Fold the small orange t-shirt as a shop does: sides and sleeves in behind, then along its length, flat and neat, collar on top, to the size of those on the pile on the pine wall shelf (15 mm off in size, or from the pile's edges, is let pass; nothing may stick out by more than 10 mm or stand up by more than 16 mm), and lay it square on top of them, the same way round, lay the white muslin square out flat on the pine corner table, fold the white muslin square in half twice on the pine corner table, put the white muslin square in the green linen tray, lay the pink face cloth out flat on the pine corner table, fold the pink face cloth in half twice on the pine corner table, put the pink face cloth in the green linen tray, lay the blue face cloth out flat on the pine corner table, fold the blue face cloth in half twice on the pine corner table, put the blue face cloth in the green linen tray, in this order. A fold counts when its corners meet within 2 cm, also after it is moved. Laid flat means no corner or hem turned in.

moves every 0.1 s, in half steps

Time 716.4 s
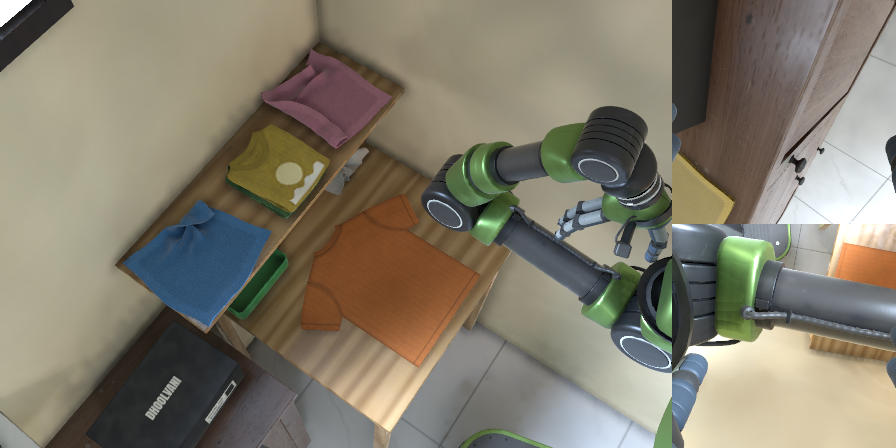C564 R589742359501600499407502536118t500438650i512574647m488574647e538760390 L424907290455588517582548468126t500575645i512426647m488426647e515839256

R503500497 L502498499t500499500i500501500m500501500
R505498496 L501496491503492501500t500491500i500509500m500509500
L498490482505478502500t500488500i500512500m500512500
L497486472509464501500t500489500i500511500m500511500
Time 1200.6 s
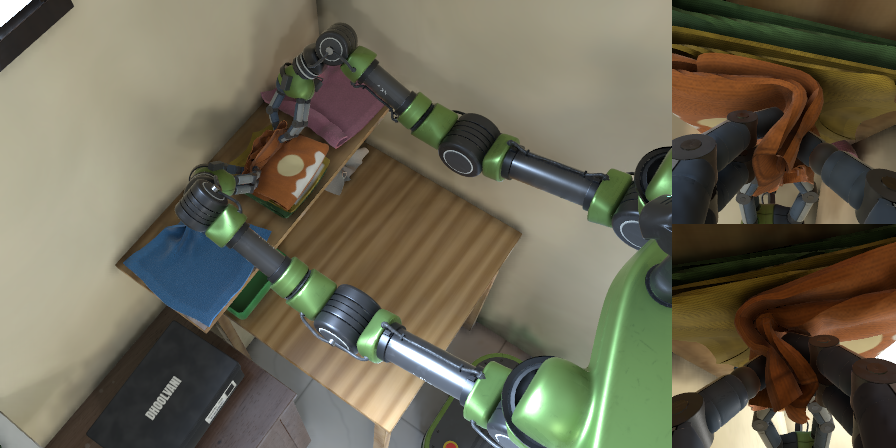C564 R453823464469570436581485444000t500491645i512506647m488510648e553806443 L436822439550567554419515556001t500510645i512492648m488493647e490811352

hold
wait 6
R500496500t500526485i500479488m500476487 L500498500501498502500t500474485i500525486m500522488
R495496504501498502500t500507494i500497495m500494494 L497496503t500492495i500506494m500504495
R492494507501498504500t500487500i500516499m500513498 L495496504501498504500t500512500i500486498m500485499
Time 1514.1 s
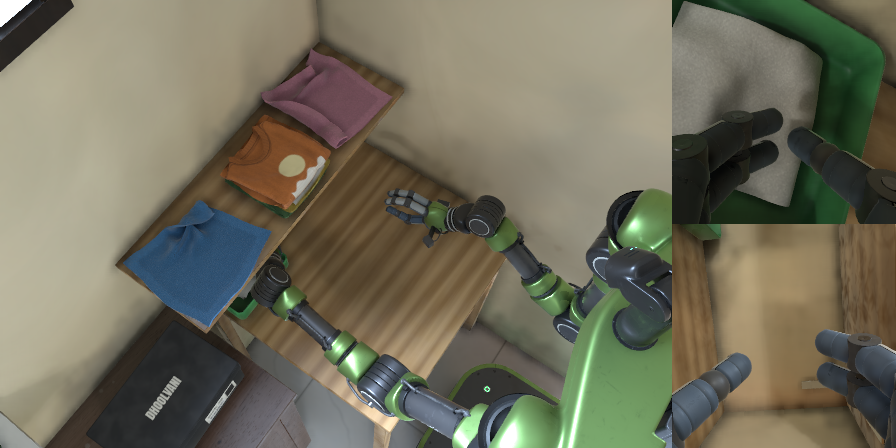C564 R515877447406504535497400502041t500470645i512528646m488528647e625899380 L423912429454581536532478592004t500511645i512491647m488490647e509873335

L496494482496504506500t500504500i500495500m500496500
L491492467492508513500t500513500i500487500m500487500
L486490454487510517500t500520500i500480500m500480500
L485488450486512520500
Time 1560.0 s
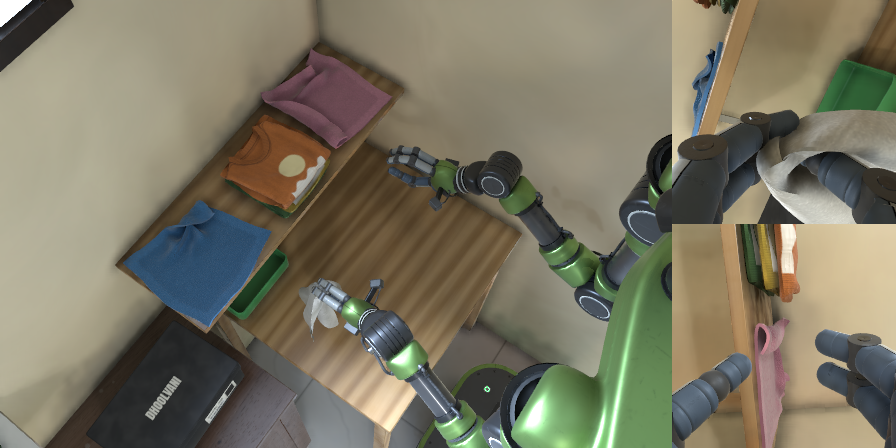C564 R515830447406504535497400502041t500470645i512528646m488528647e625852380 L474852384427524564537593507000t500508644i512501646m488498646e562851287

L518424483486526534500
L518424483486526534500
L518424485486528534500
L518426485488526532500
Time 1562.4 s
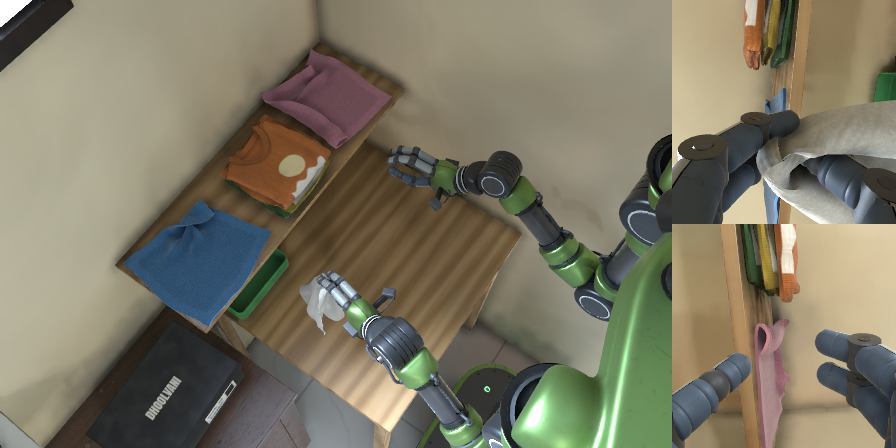C564 R515830447406504535497400502041t500470645i512528646m488528647e625852380 L478835382437513576511599492000t500508644i512501646m488498646e564851286

hold
hold
hold
hold
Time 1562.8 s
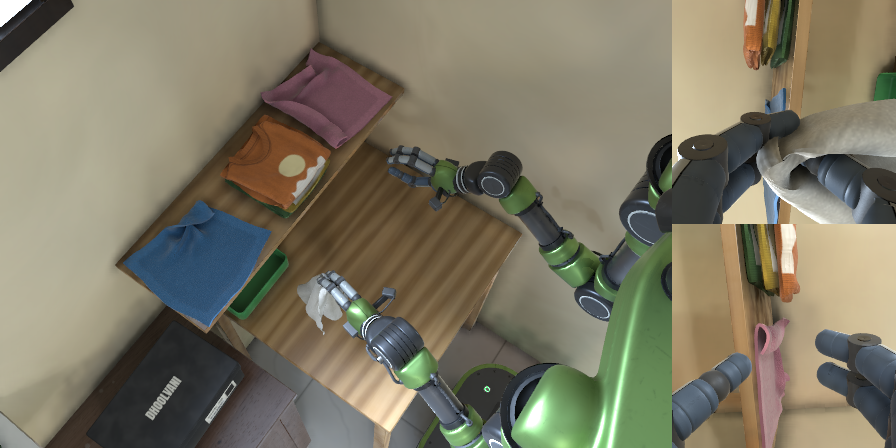C564 R515830447406504535497400502041t500470645i512528646m488528647e625852380 L478835382437513576511599492000t500508644i512501646m488498646e564851286

hold
hold
hold
hold
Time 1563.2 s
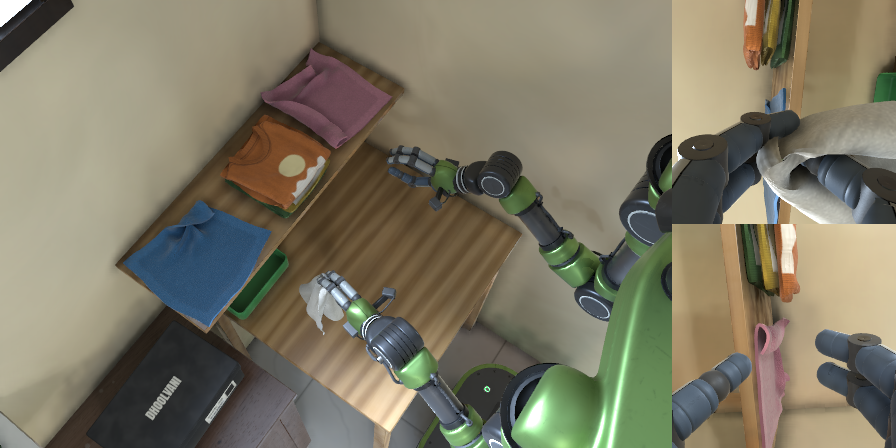C564 R515830447406504535497400502041t500470645i512528646m488528647e625852380 L478835382437513576511599492000t500508644i512501646m488498646e564851286

hold
hold
hold
hold
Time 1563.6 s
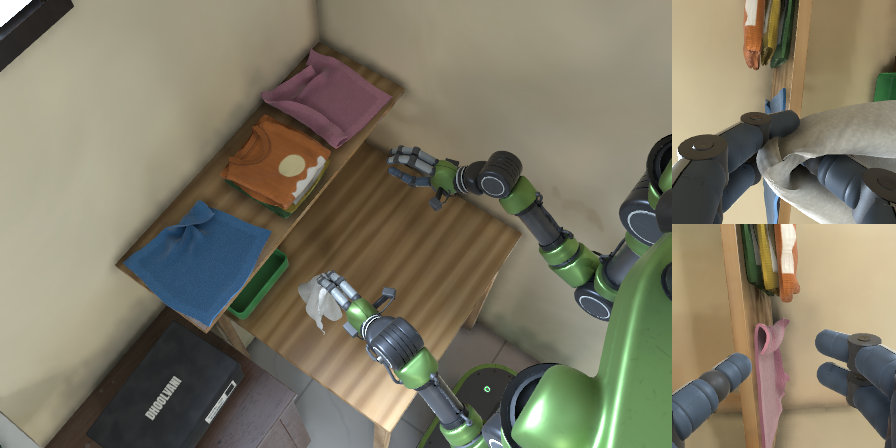C564 R515830447406504535497400502041t500470645i512528646m488528647e625852380 L478835382437513576511599492000t500508644i512501646m488498646e564851286

hold
hold
hold
hold
hold
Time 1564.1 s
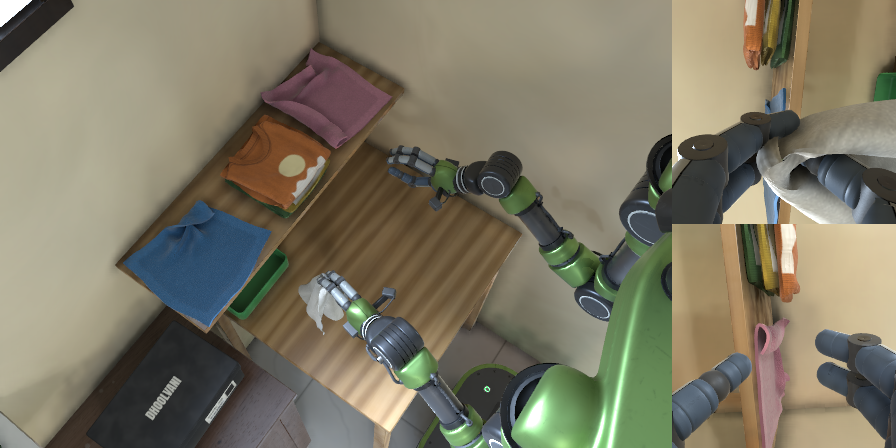C564 R515830447406504535497400502041t500470645i512528646m488528647e625852380 L478835382437513576511599492000t500508644i512501646m488498646e564851286

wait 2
R495522485485496501500t500498500i500503500m500502500
R488546470473492501500
R483566457460490501500m500502500
R483572451456490502500
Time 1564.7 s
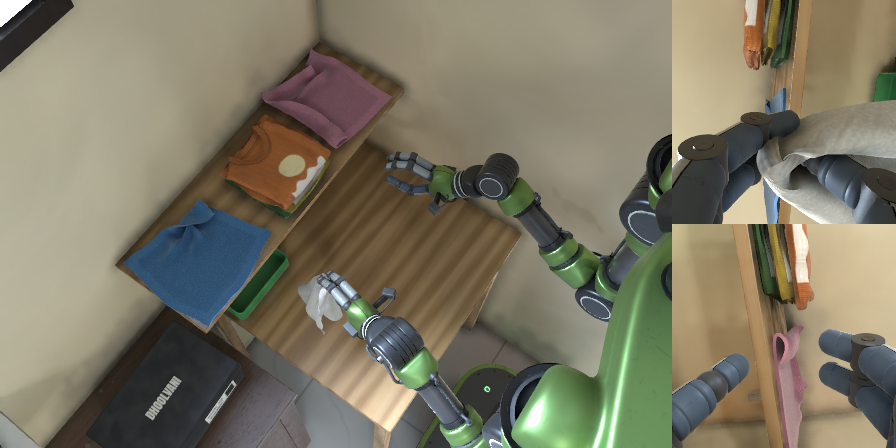C564 R513835444405507532497401513044t500469645i512530646m488530647e626852379 L478835382437513576511599492000t500508644i512501646m488498646e564851286

R486574448454490501500
R488572447452490502500
R491570448451492500500
R493568448453492499500
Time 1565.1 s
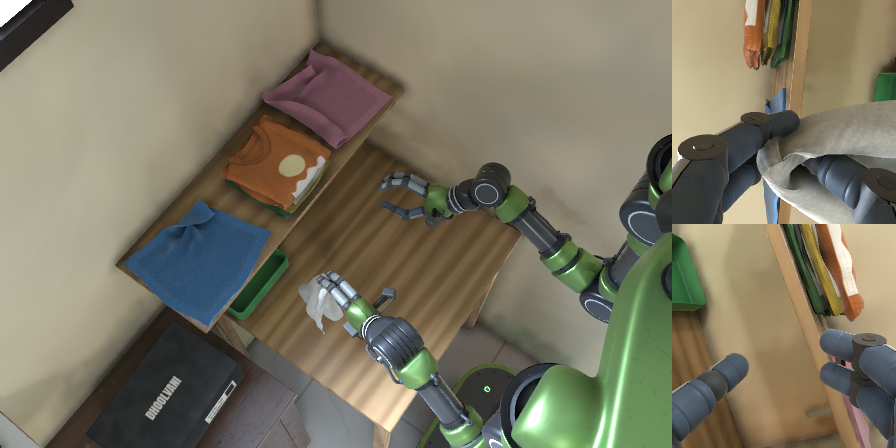C564 R511847436404513524497407537045t500469645i512531646m488530647e627851378 L478835381437513576511599492000t500508644i512501646m488498646e564851286

R495566447453492499500
R498564446453492499500
R501560447453494497500
R503558446453494497500
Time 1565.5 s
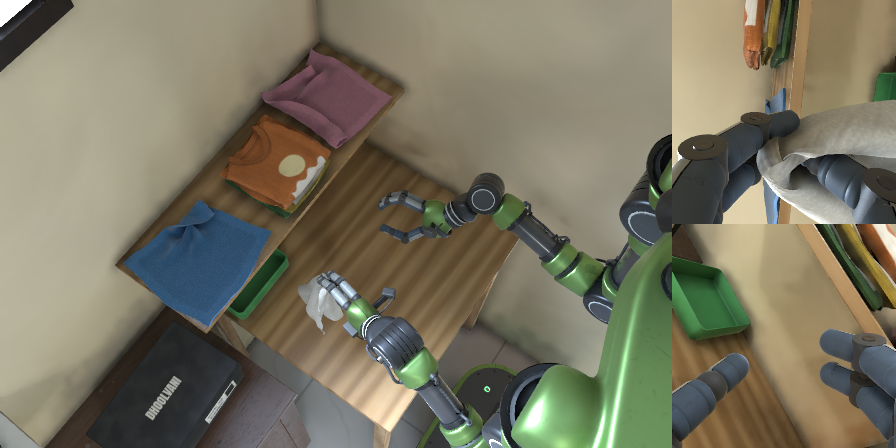C564 R510858428403519516494420559045t500469645i512531646m488530647e629851377 L478835382437513576511599492000t500508644i512501646m488498646e564851286

R505554446453496497500
R505554447453496497500
R507552447453496497500
R509550446452496495500
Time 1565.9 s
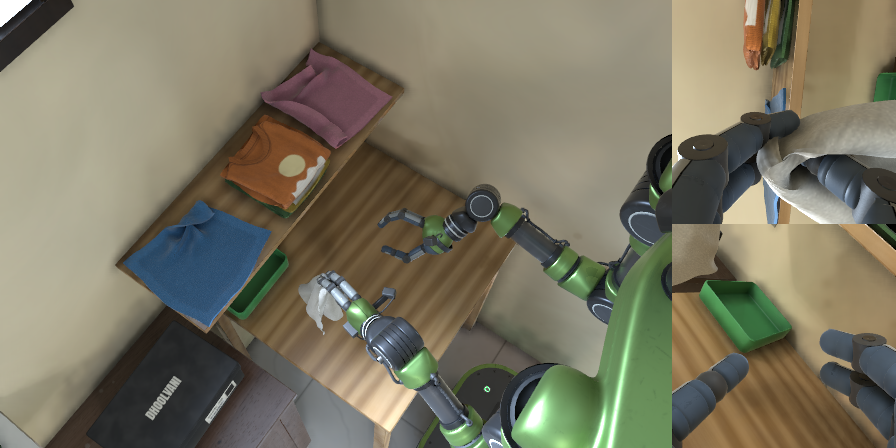C564 R510865420403524510492435576045t500469645i512531646m488530647e631851375 L478835382437513576511599492000t500508644i512501646m488498646e564851286

R512548447452498495500
R512546447452498495500
R514542449452498495500
R515540451452498495500
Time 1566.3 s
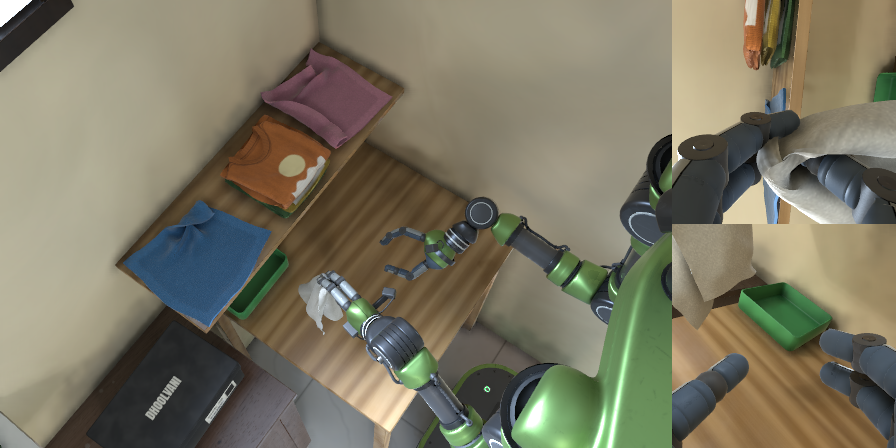C564 R512873412404528502490457590045t500469645i512531646m488530647e632851374 L478835382437513576511599492000t500508644i512501646m488498646e564851286

R517538452452500495500
R517538452452500495500
R520536453453500493500
R519532458456500494500
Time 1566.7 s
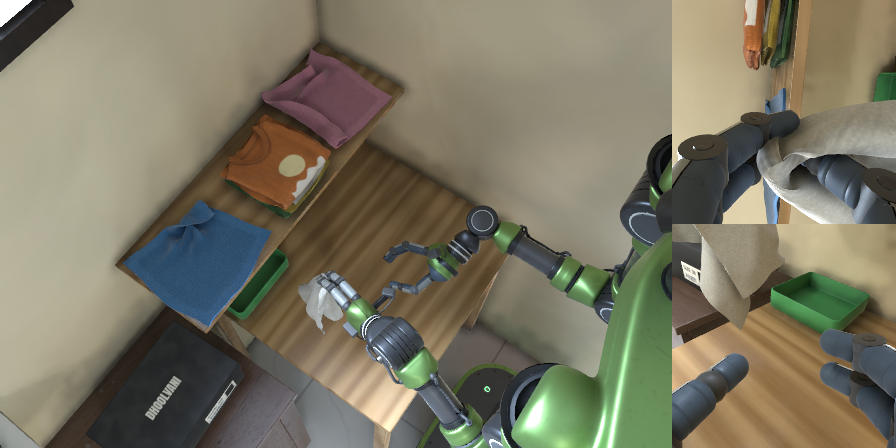C564 R514880403405530493488485598045t500469645i512531646m488530647e634850373 L478835382437513576511599492000t500508644i512501646m488498646e564851286

R515522470466500495500
hold
hold
R502502495
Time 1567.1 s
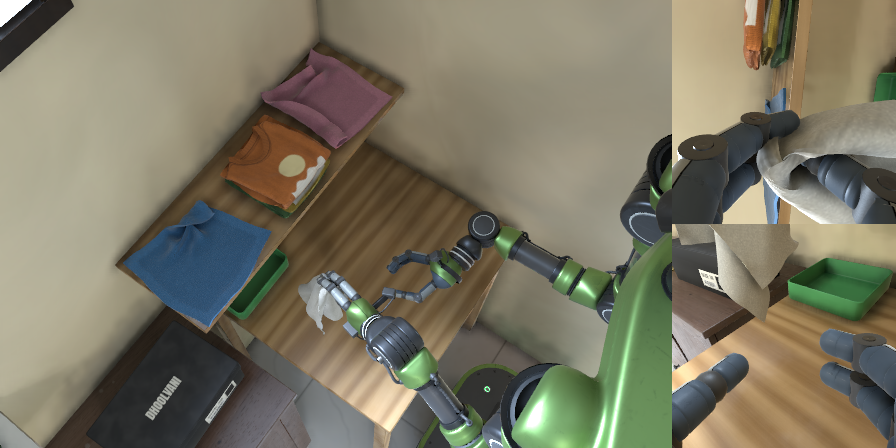C564 R516883400406531489488500599045t500469645i512531646m488530647e635850373 L478835382437513576511599492000t500508644i512501646m488498646e564851286

hold
hold
hold
R502498499
R502510499502502493500
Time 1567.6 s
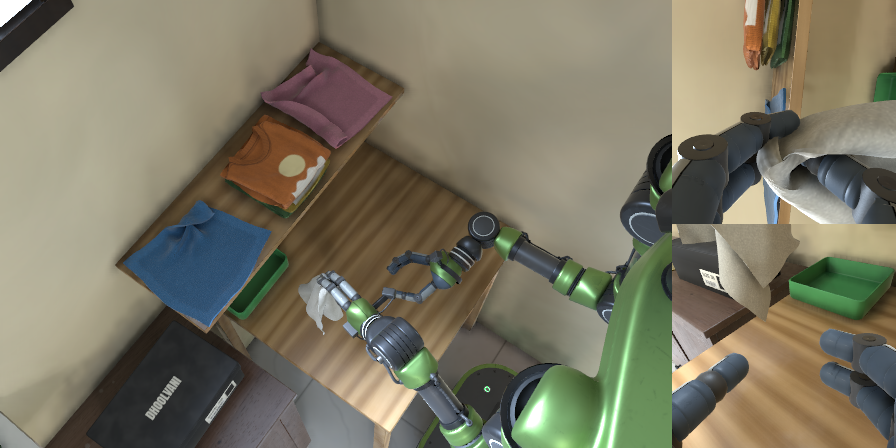C564 R516883399406531489488500599045t500469645i512531646m488530647e635850373 L478835382437513576511599492000t500508644i512501646m488498646e564851286

R500534500504508482500
R500554500507512470500
R501568502509516463500
R504570505510518461500
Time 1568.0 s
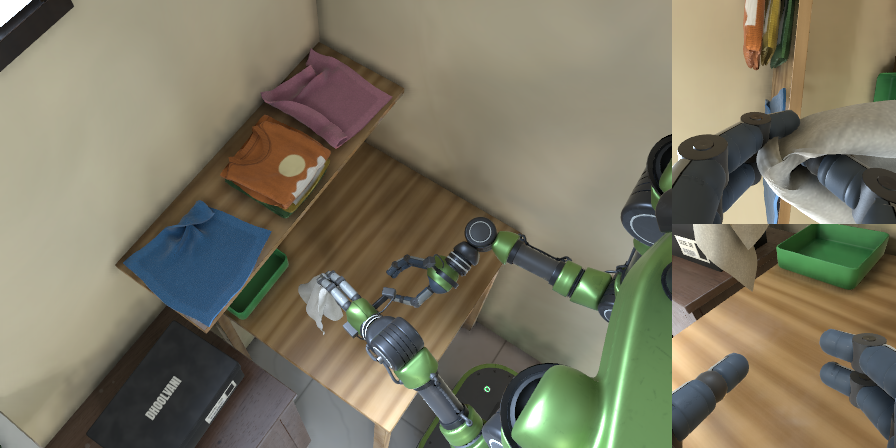C564 R516892400411546496494498600045t500469645i512531646m488530647e635850373 L478835382437513576511599492000t500508644i512501646m488498646e564851286

R507568508512522460500
R509564514512524462500
R510560518513526464500
R511554520516528467500
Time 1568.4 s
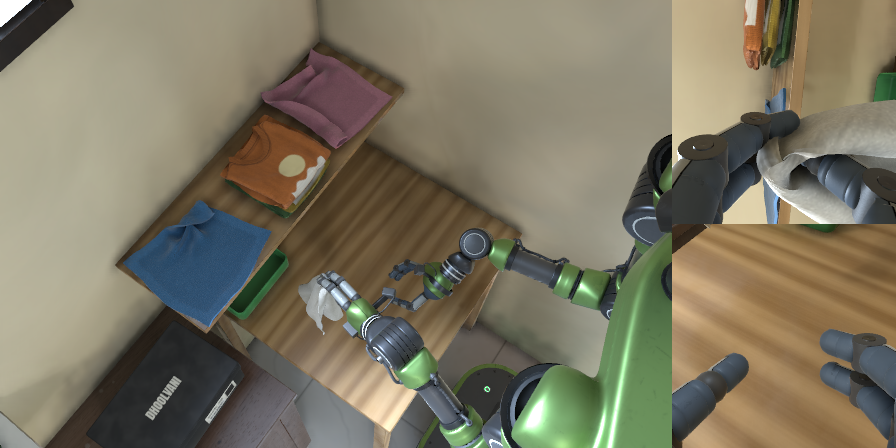C564 R517903402423563510506492599045t500469645i512531646m488530647e636850374 L478835382437513576511599492000t500508644i512501646m488498646e564851286

R512548521518530471500
R512540523521532474500
R511532526522534478500
R507522527521536482500
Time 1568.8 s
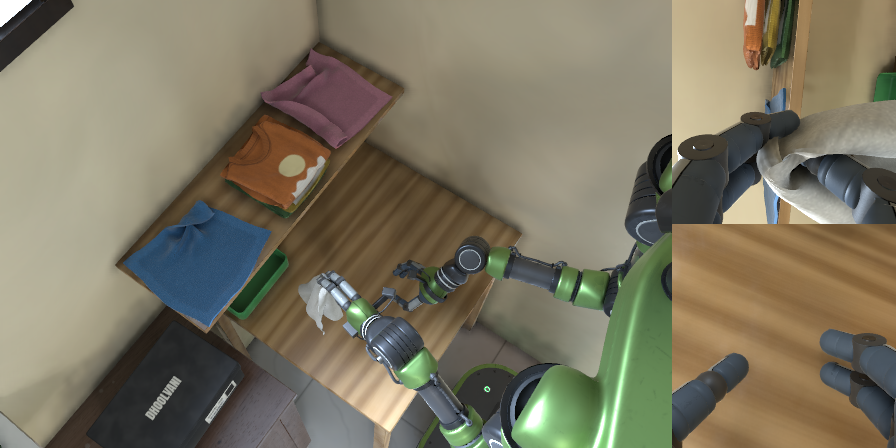C564 R519910407436571530521479596045t500469645i512531646m488530647e637850376 L478835382437513576511599492000t500508644i512501646m488498646e564851286

R505512526523538488500
R498500524524538496500
R494488519525538504500
R487474511523536513500
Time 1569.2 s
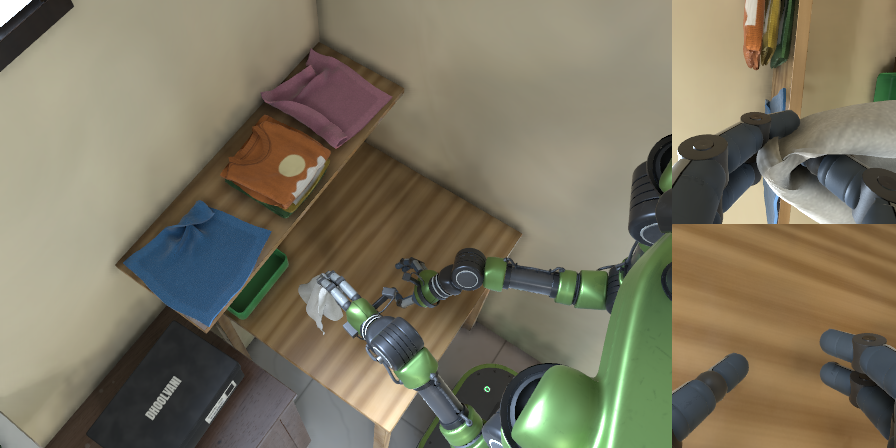C564 R519910411446567551539467586045t500469645i512531646m488530647e638850378 L478835382437513576511599492000t500508644i512501646m488498646e564851286

R480462503522534520500
R471452489519528530500
R464444476516522535500
R461438460512514540500
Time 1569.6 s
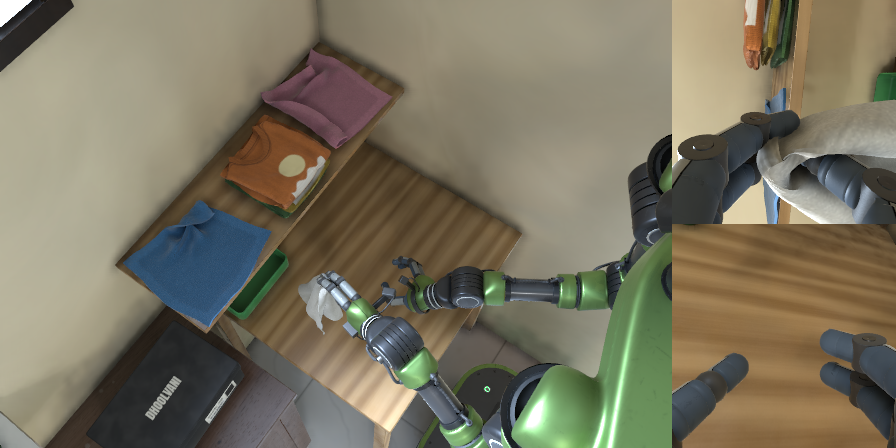C564 R514903410446553565557466575045t500469645i512531646m488530647e639850381 L478835382437513576511599492000t500508644i512501646m488498646e564851286

R459432446507506544500
R458432432501498546500
R458434421496492546500
R462436412494486544500
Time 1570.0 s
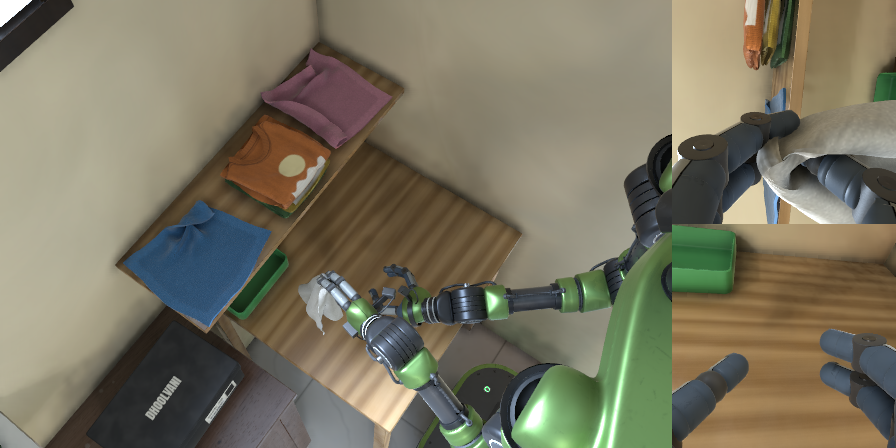C564 R507892400435539566563479575045t500469645i512531646m488530647e639850384 L478835381437513576511599492000t500508644i512501646m488498646e564851286

R465440404493480541500
R472444398491476537500
R477450394490474533500
R484460408490476527500
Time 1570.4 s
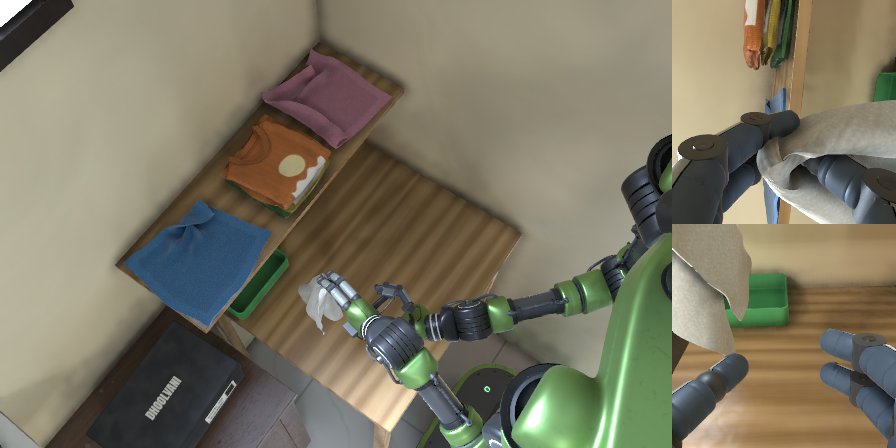C564 R502884387423528557558493581045t500469645i512531646m488530647e639850386 L478835381437513576511599492000t500508644i512501646m488498646e564851286

R491476437
R497488467496490508500
hold
hold
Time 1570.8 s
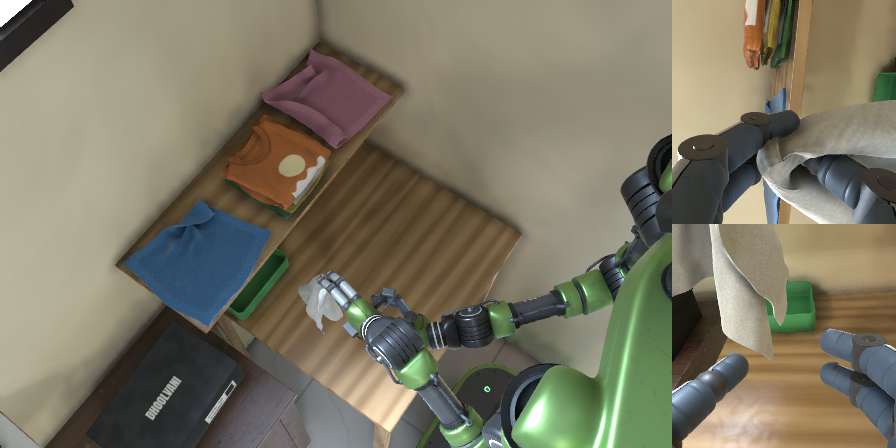C564 R501881379417525551552500585045t500469645i512531646m488530647e638850387 L478835381437513576511599492000t500508644i512501646m488498646e564851286

hold
hold
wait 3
R503498501
hold
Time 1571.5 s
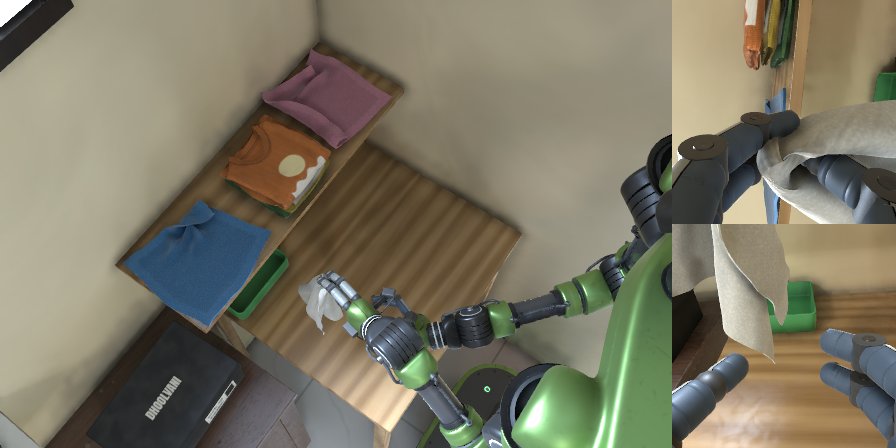C564 R501881379417525550552500586045t500469645i512531646m488530647e638850387 L478835381437513576511599492000t500508644i512501646m488498646e564851286

hold
hold
R504500499
hold
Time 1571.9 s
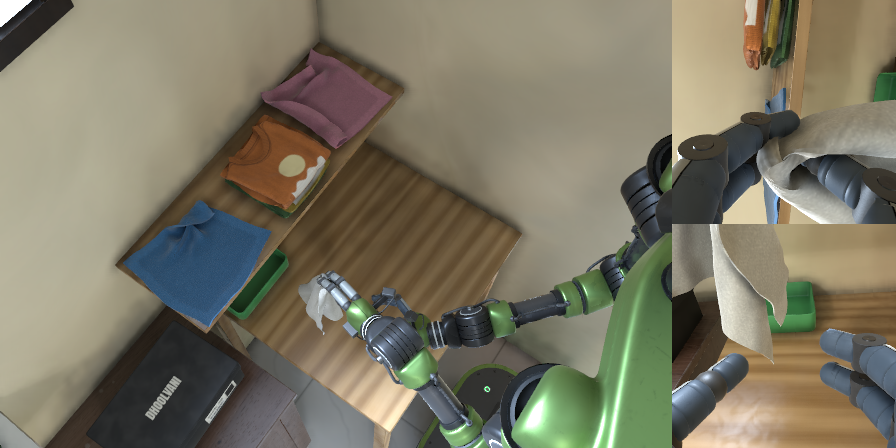C564 R501881379417525550552500586045t500469645i512531646m488530647e639850387 L478835381437513576511599492000t500508644i512501646m488498646e564851286

hold
R499500503t500503500i500496500m500497500
R494500506500498500500t500506499i500496499m500496499
R489500510499496498500t500503500i500497500m500497500
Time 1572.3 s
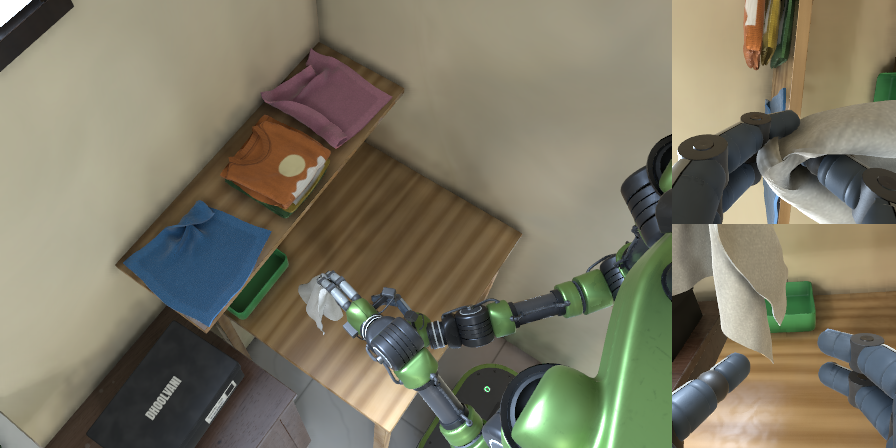C564 R501881379417525550552500586041t500471645i512528646m488529646e638850386 L478835381437513576511599492000t500508644i512501646m488498646e564851286

R487498513t500507498i500495499m500495499
R487498513499496498500t500513496i500489498m500489498
R486498513499494498500t500499501i500500501m500500501
R484500516t500495502i500503501m500503501
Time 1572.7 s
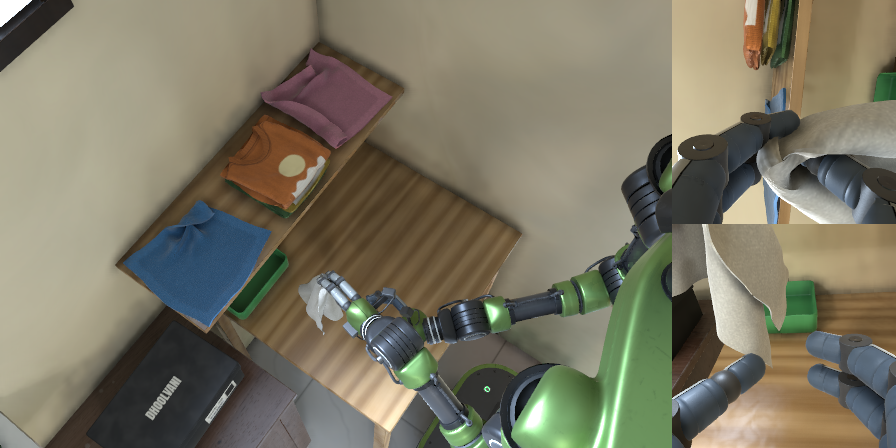C564 R499881382416526548550499587024t500480643i512521645m488521645e637850385 L478835381437513576511599492000t500508644i512501646m488498646e564851286

R482500515497494499500
R480500517
R478500516497496499500
R477500518499496498500
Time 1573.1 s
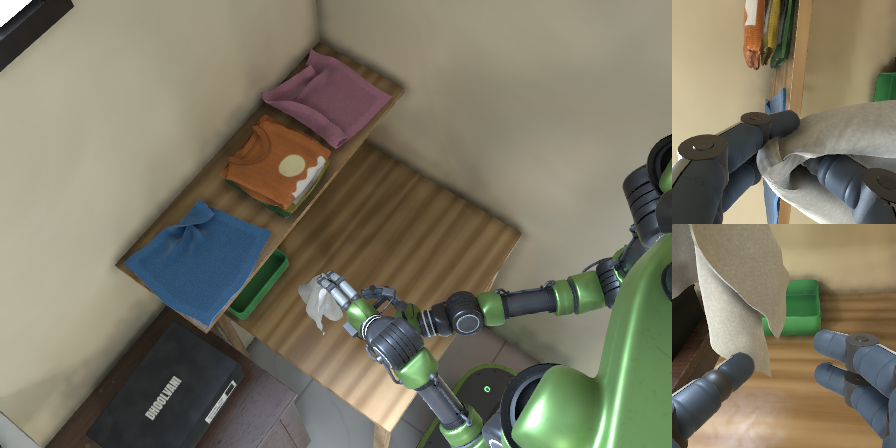C564 R495882384415527546548500588037t500472646i512527646m488527647e635851384 L478835381437513576511599492000t500508644i512501646m488498646e564851286

R476500517500496500500
R474500517500496500500
R475500515500496500500
R475500515499496498500
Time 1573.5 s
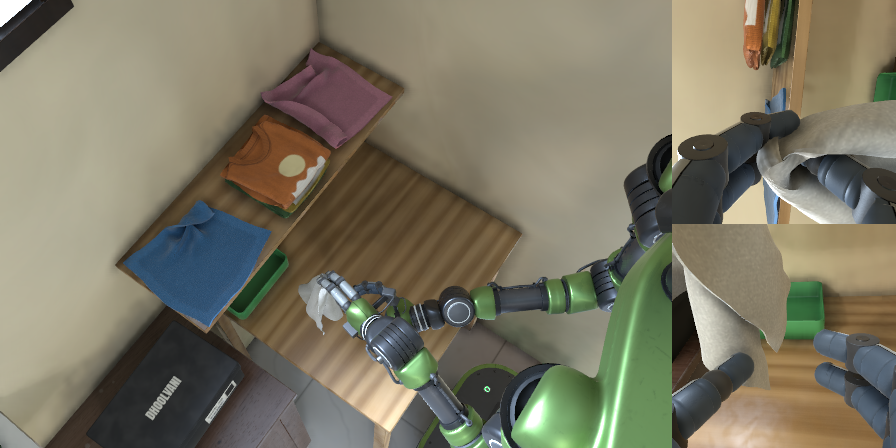C564 R491882387415528544546500589038t500472646i512527646m488527647e632851383 L478835381437513576511599492000t500508644i512501646m488498646e564851286

R475500515499496498500
R474498515499496498500
R473500513
R473500513499496498500
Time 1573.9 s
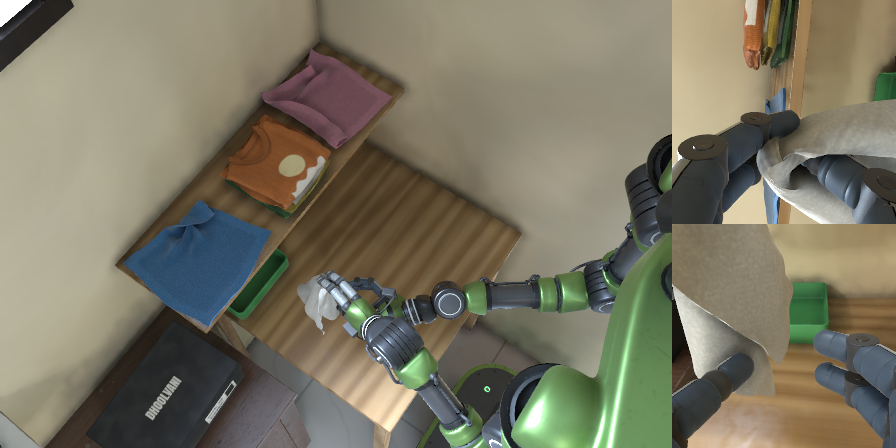C564 R487882389414529542544500590038t500472646i512527646m488527647e628852382 L478835381437513576511599492000t500508644i512501646m488498646e564851286

R475500513
R484500510
R491500505
hold
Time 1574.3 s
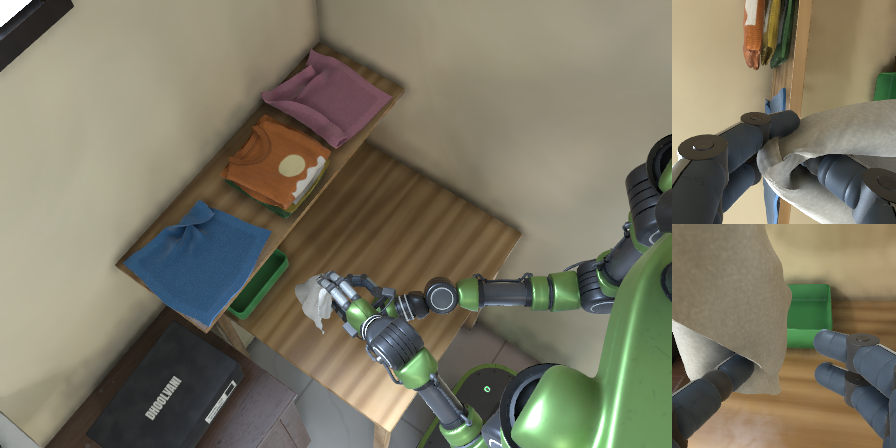C564 R483882391414529541543500590038t500472646i512527646m488527647e624852382 L478835381437513576511599492000t500508644i512501646m488498646e564851286

hold
hold
R500498500t500504500i500496500m500496500
R496498499t500505500i500495500m500495500
R494498500t500505500m500495500
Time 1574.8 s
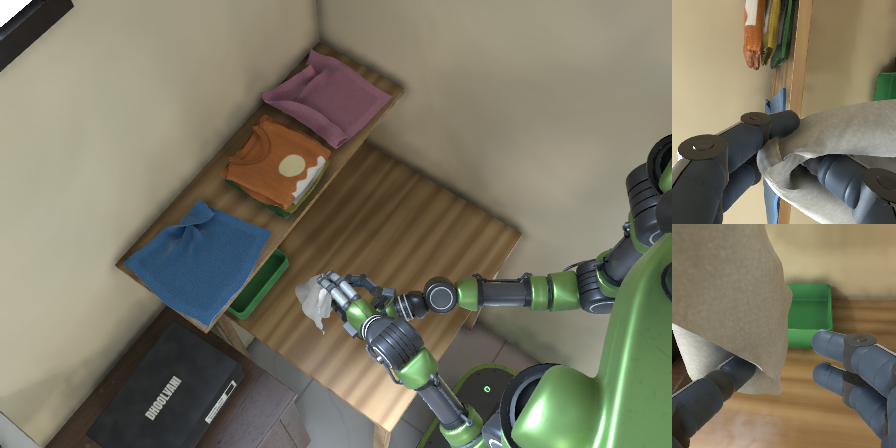C564 R483882391414529541543500590035t500474646i512526646m488526647e624852382 L478835381437513576511599492000t500508644i512501646m488498646e564851286

R492500501t500505500i500495500m500495500
R492500501t500505500i500495500m500495500
R492498501t500505500i500495500m500495500
R494498500t500505500i500495500m500495500
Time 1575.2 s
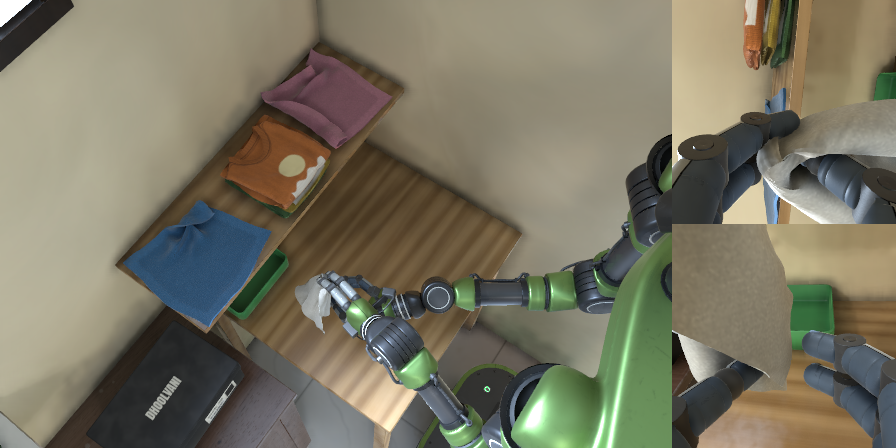C564 R481882391414529541543500590022t500480646i512519646m488519647e622852382 L478835381437513576511599492000t500508644i512501646m488498646e564851286

R494498500t500505500i500495500m500495500
R496500499t500505500i500495500m500495500
Rt500505500i500495500m500495500
Rt500505500i500495500m500495500
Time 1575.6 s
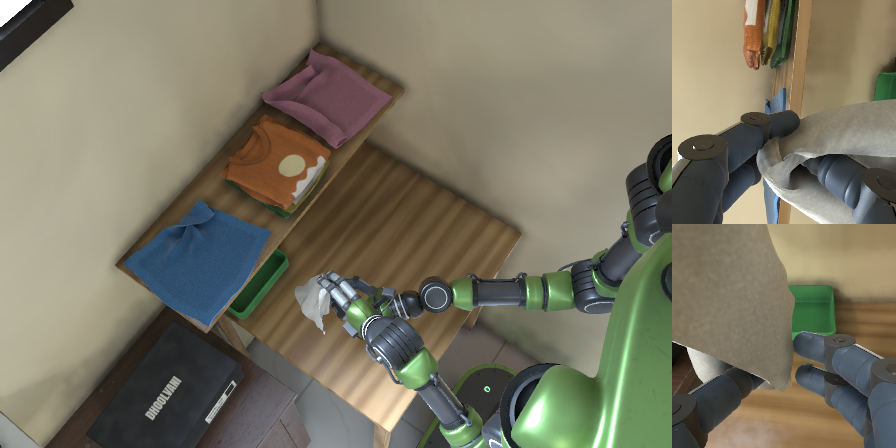C564 R480882391414529541543500590010t500486646i512514647m488513647e621852382 L478835381437513576511599492000t500508644i512501646m488498646e564851286

Rt500505500i500495500m500495500
Rt500505500i500495500m500495500
Rt500505500i500495500m500495500
Rt500505500i500495500m500495500
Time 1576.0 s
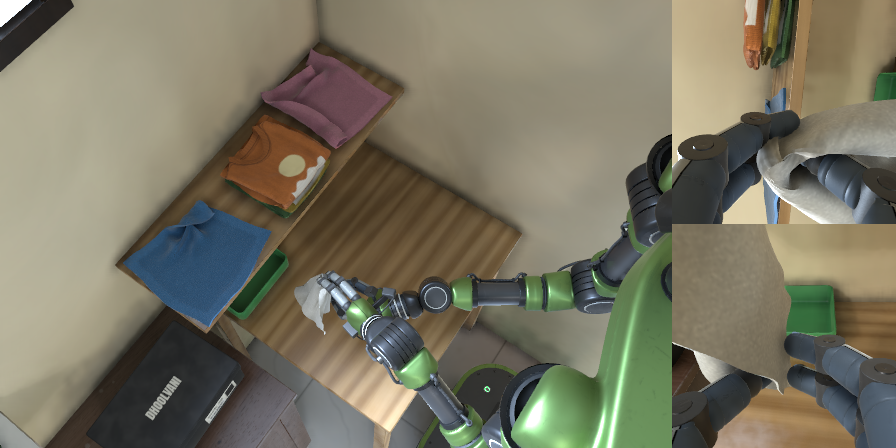C564 R480883391414529541543500590000t500492646i512508647m488508647e621852382 L478835381437513576511599492000t500508644i512501646m488498646e564851286

Rt500505500i500495500m500495500
R502498499t500506500i500495500m500494500
Ri500494499m500493499
Rt500509496i500493497m500493497
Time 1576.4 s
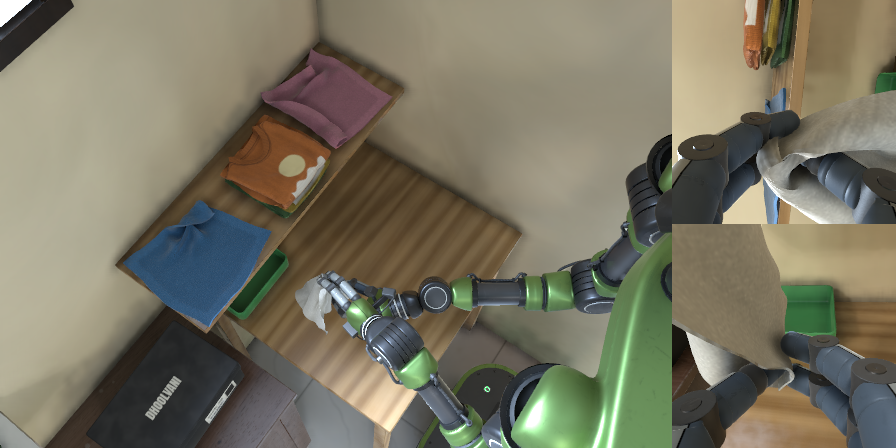C564 R480882391414529541543500590000t500494647i512507648m488506648e621852382 L478835381437513576511599492000t500508644i512501646m488498646e564851286

Rt500522487i500482491m500482491
Rt500532478i500474485m500474485
Rt500534476i500472483m500472483
Ri500472484m500473484
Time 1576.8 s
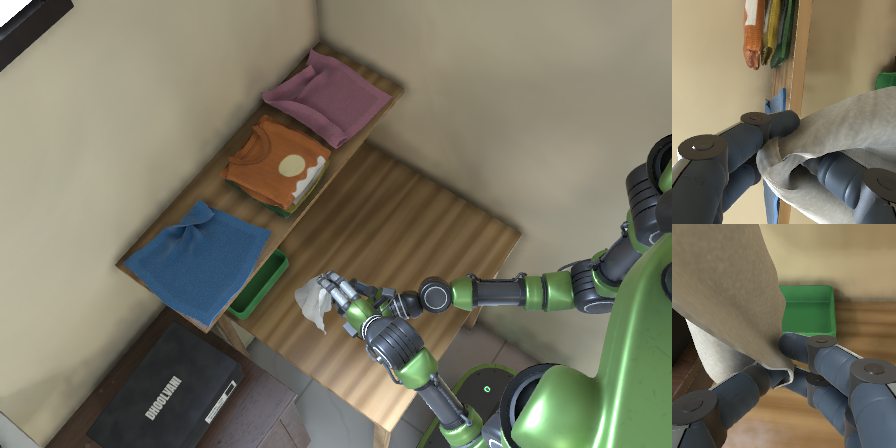C564 R480882391414529541543500590000t500496646i512505647m488504647e621852382 L478835381437513576511599492000t500508644i512501646m488498646e564851286

hold
Rt500532478
hold
hold
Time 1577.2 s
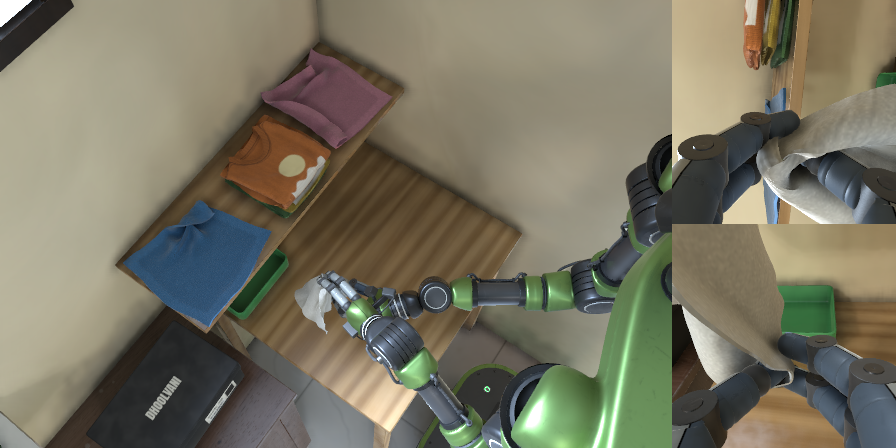C564 R480882391414529541543500590000t500496646i512505647m488503647e621852382 L478835381437513576511599492000t500508644i512501646m488498646e564851286

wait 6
R514498516509496497500 L503504503
R527498535521492493500 L504508507
R538498548530490490500 L505512509499500498500
R540496556536490488500 L506514511
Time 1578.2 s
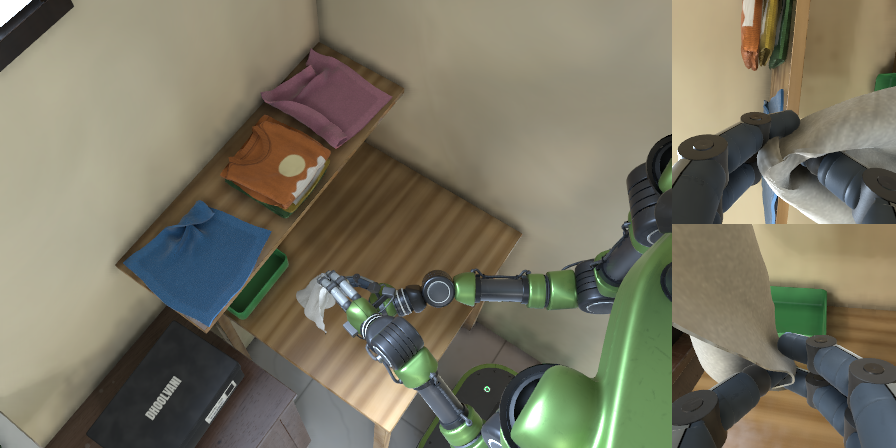C564 R482882394413529541541493591000t500496646i512505647m488503647e624852382 L478836382437513576511599492000t500508644i512501646m488498646e564851286

R540494556536488488500 L504514511
R540492556537488485500 L504514511497502499500
R540490554537488485500 L504514511
R539486552538490487500 L506514511
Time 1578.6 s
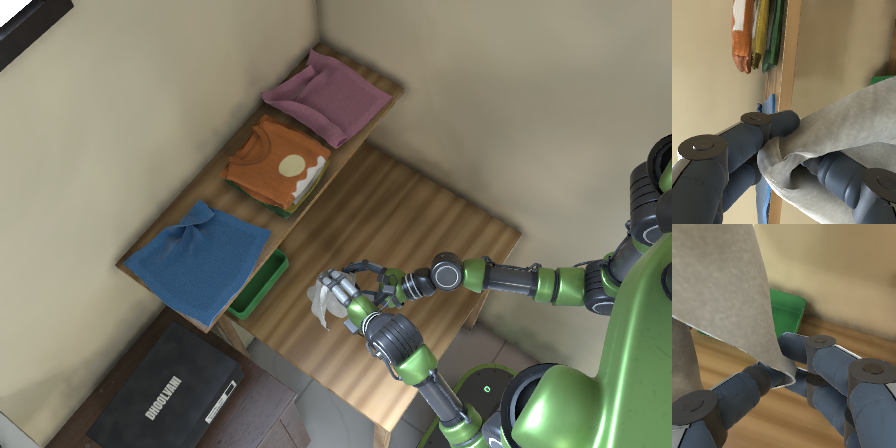C564 R489881404412527540532470590000t500497646i512504647m488503647e628852381 L478839384437515576512599491000t500508644i512501646m488498646e563851286

R539484552536490488500 L506514511
R536482551536490488500 L506514511499500498500
R536478549536488488500 L506514511
R535476547537488485500 L503514509
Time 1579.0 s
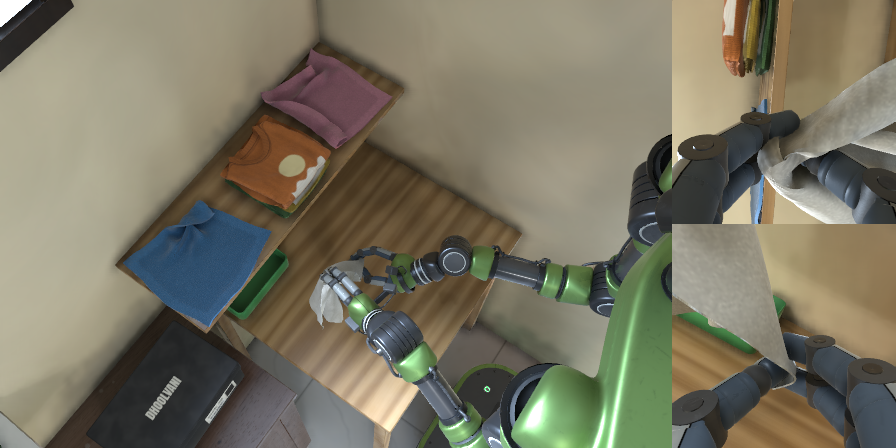C564 R494879412412524540524451584000t500497646i512504647m488503647e631851380 L479841386437515576513599491000t500508644i512501646m488498646e563851286

R533474546537488485500 L503514509
R532472544538490487500 L504514511497500499500
R531470542536490488500t500531478 L506514511
R531468540536490488500 L506514511
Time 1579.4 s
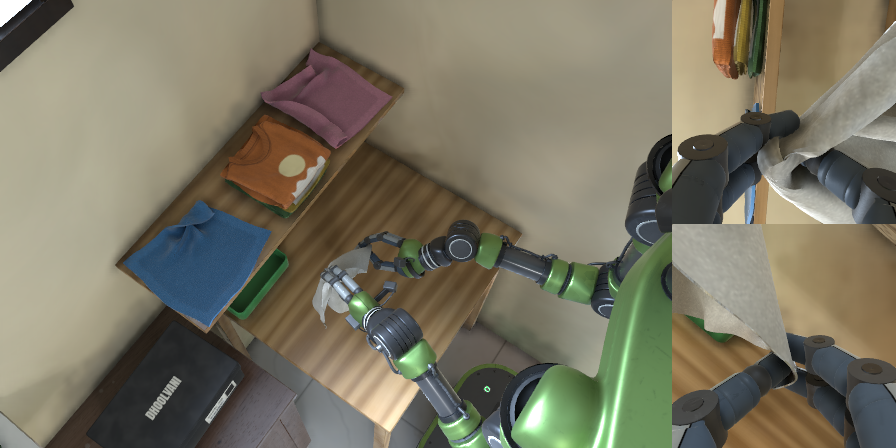C564 R499875419411523539515434573000t500497646i512504647m488503647e632851378 L479843388437517576514599490000t500508644i512501646m488498646e562851287

R528466539536488488500 L506516511
R527464537538488487500 L506514511499500498500
R525462536538488487500 L504514511
R524462532537490485500 L504514511
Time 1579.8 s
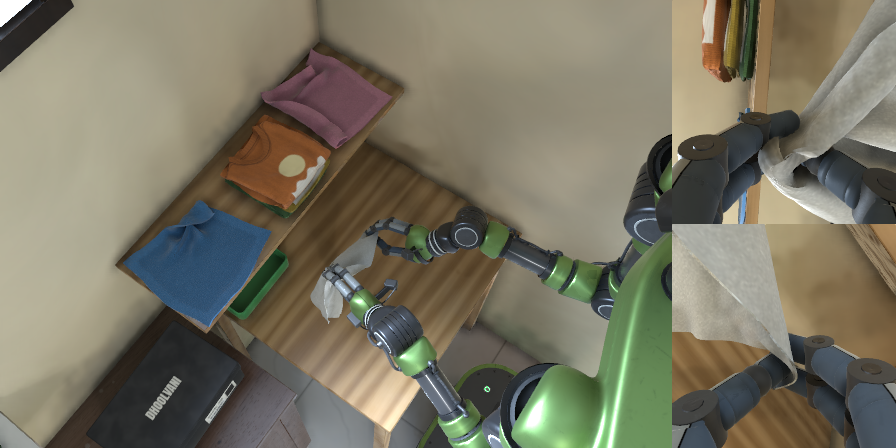C564 R503869425410521537506420560000t500497645i512503647m488503647e632851377 L480846390437517576515598490000t500508644i512501646m488498646e562851287

R521460531535490486500 L503514509
R520458529536490488500 L505514509497500499500
R519456525538488487500 L505514509
R518456523538488487500 L506514511
